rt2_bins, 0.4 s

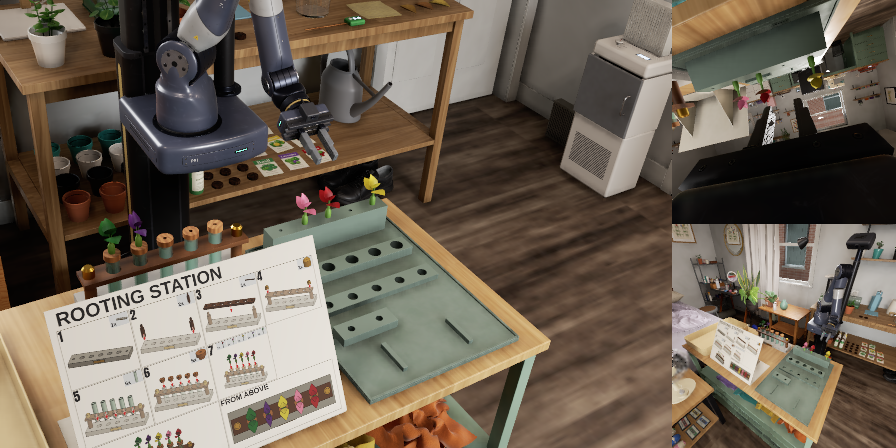R 436 154 152, 93 0 -38, 0 100 0, 30. Base. Camera 1667 -667 1019, -67 47 -58, 52 85 8

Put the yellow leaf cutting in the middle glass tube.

0 148 175 99 128 128 128 185 128 128 128
